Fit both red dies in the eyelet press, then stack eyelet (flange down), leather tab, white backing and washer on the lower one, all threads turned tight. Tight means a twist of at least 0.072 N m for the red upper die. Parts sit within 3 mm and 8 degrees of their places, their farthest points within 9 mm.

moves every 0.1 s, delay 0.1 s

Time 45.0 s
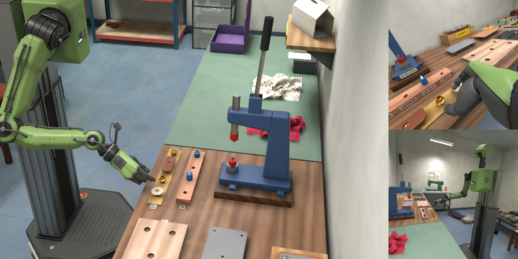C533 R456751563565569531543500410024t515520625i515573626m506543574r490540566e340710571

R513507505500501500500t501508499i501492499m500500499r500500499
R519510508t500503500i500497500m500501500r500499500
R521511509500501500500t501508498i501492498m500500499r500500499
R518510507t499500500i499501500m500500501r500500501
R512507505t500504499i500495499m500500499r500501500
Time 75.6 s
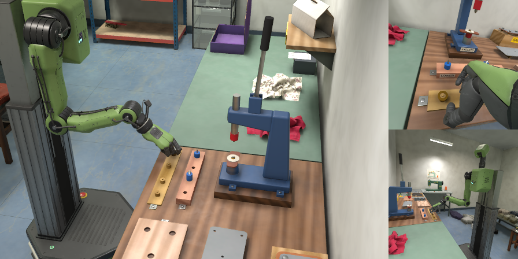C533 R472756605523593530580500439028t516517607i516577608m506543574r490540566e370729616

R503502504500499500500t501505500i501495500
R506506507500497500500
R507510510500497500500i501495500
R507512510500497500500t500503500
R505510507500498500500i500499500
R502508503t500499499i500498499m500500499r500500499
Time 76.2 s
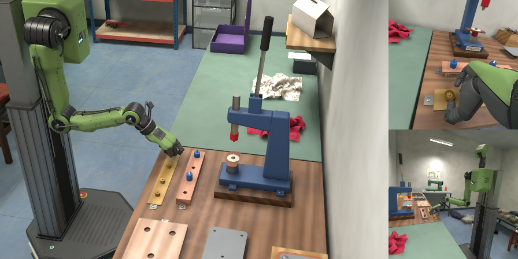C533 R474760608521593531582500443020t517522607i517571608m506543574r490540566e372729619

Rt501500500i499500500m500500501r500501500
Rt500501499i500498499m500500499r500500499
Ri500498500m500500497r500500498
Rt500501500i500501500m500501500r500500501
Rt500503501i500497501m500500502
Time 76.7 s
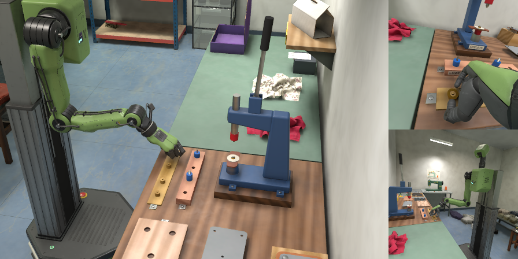C533 R475762609521593531582500443018t517523606i517569607m506543573r490540565e372729620

Rt501504501i501496501m500500502
Rt501504500
Rt501504500i501495500
Ri500495500
Rt500502500i500495500
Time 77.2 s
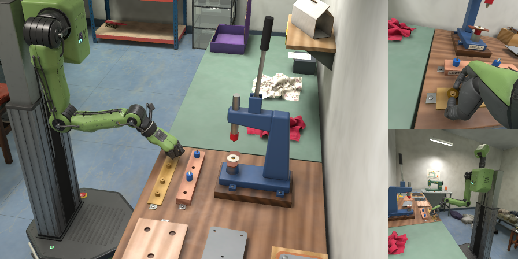C533 R475762609521593531582500443011t518528607i518565608m506543574r490540566e372729620

Rt499499499i500499499r500500499
R500501501t499501498i500499498m500500498r500500497
Rt500503498i501497498m500500497
Rm500500497r500500497
Rm500500497r500500497
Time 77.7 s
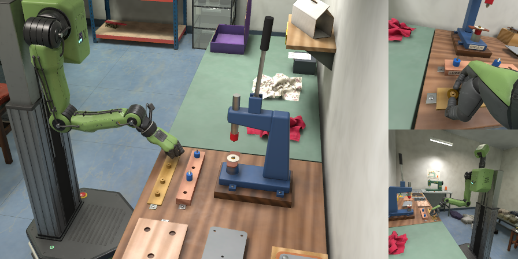C533 R475762609521593531582500443010t517528606i518563607m506544572r490541564e372729620

Rt500502499m500500497
Ri500496499r500501498
hold
R500500500
R500496500
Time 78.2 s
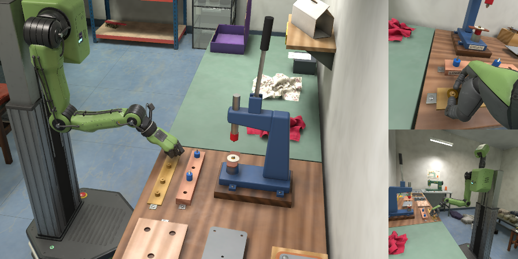C533 R475762609521593531582500443010t518529607i518563608m506544568r490541561e372729620

R501490499
R503480497
R505472496
R508466492500502500500
R512464486501504500500
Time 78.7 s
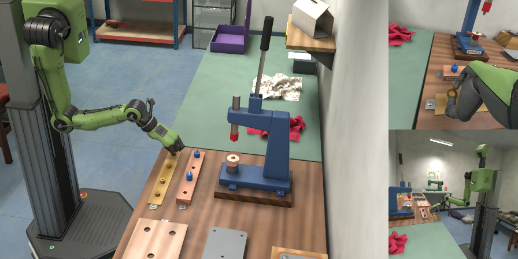C533 R476754608521593531582500443009t518529607i518563608m506543568r490542560e374729619

R518468477501507499500
R524476470501510499500
R528484463502512499500
R530489459502513498500
R530492457501513498500
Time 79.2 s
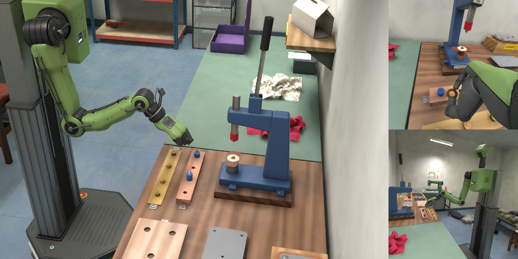C533 R486740595527592529573500432009t518529607i518563608m506543568r490542560e388726608

R530492457501513498500
R531492458501512498500
R532492459501511498500
R533493463501508498500
R534494469500506498500
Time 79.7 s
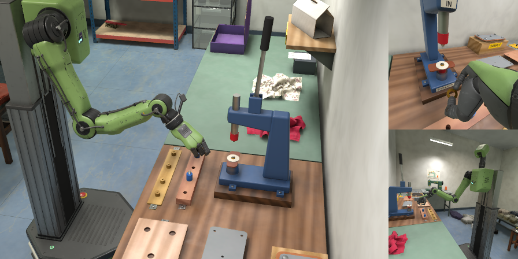C533 R503736574536590525557501418009t518529607i518563608m506543568r490542560e403718594

R533497478
R530498485
R523499491
R515499495500499499500
R507500497
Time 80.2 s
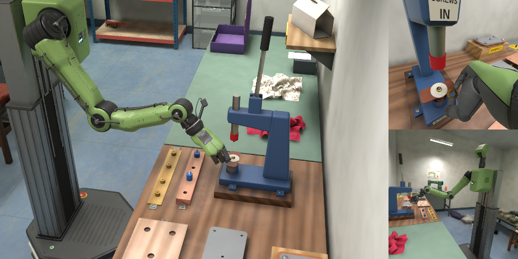C533 R520734563538589524553501415009t518529607i518563608m506543568r490542560e417708590

R502500499500500500500
hold
R499500500
hold
hold
Rt499502499
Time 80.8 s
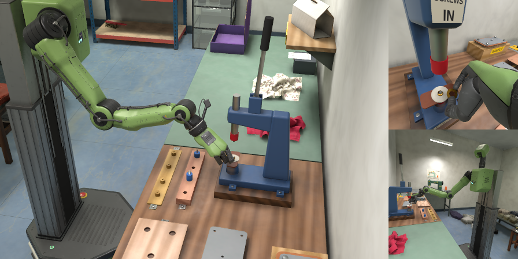C533 R521734562538589524553500415009t518529607i518563608m506543568r490542560e419707590

hold
hold
R503501502499499500500
R507501505499497500500
R511501509499496501500
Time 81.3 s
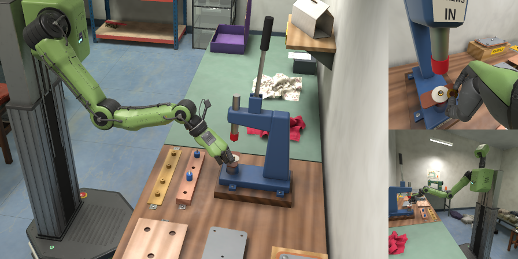C533 R522735563538589524554500416009t517529607i518563608m506543568r490542560e419707590

R512500510499496501500
R510500509500497501500
R506501505500498501500
R504502502499498501500
R503503499498497502500
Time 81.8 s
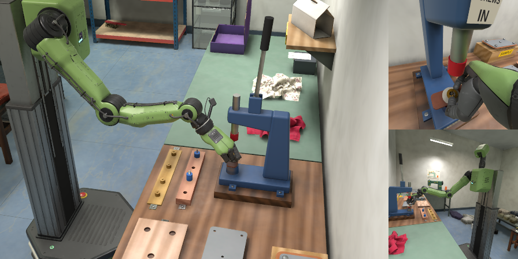C533 R527735567535590526559500419009t517529607i518563608m506543568r490542560e424704592

R502504499498497502500
R502503499498498502500
R501503499
R500502499
hold
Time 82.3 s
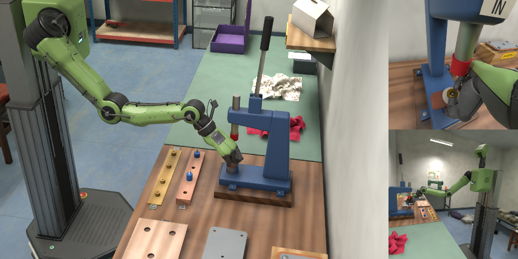C533 R528737566531592525562500421009t517529607i518563608m506543568r490542560e425702592

hold
hold
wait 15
R500501501500500499500i501497499
R500500502501501499500t500501500i500499500
R500500502501501499500t500499500i500501500
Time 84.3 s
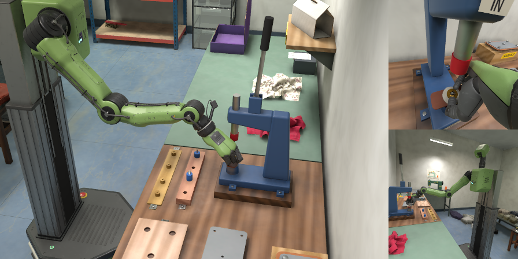C533 R527737566532592524561500421009t517529607i518563608m506543568r490542560e425702592

R500499500501501499500t500497500i500502500
R500496500501502498500t500496500i500504500
R499494499502503498500t499494500i499507500m500500501r500500501
R497493499502504497500t499491500i499510499m500500503r500499503
R494492497502504497500t499493500i499508499m500500504r500499504
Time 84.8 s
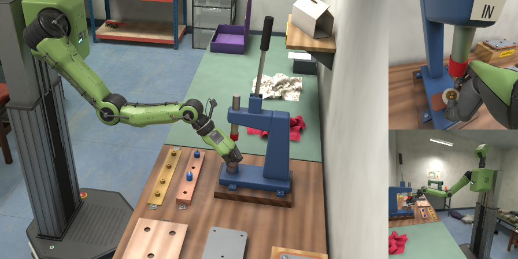C533 R527735566535590526558500419017t517524607i517569608m506543569r490541561e424703592

R486494493502506496500m500500504r500499504
R480495489503509495500m500500503
R472496485504511494500
R467494483504513492500r500500501
R465494481504513491500
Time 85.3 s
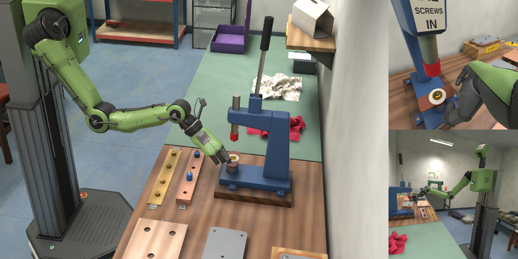C533 R518732561547585524545500411026t516518607i517575607m506543574r490540565e415709589

R465494482504512491500
R469494484503510493500
R474495486502508494500
R482497490502506495500
R488498494501504497500
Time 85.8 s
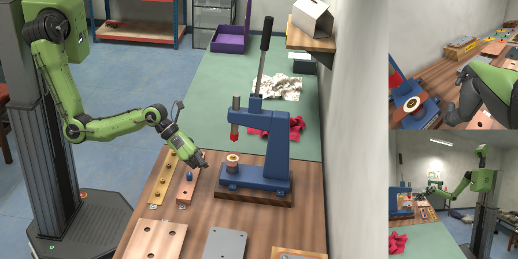C533 R502729552563576518527500404026t516518607i517575607m506543574r490540566e396716582

R494499497
hold
R500500500500500500500
hold
hold
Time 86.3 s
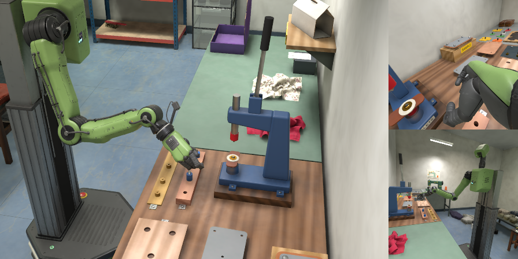C533 R500728551565575517525500403026t516518607i517575607m506543574r490540566e392717580

hold
hold
hold
hold
hold
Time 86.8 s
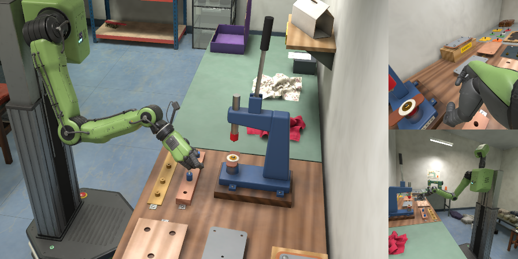C533 R500728551565575517525500403026t516518607i517575607m506543574r490540566e392717580

done
